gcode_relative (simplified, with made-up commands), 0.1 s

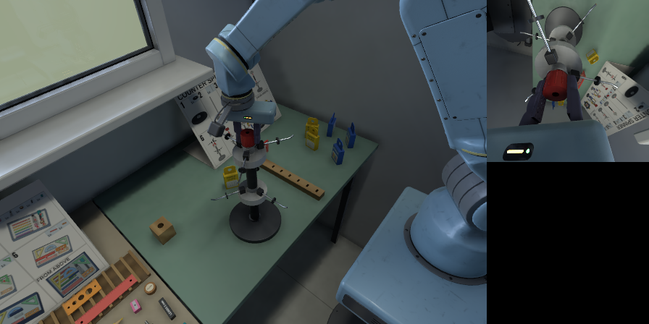R 506 124 332, 1 0 -100, 88 48 1, 31. Base. Camera 126 475 738, 54 -49 -69, -73 -68 -8

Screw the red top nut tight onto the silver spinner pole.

G91 G1 X0.2 Y-2.9 Z0.0 A0.1 B0.6 C-11.6 S28.1
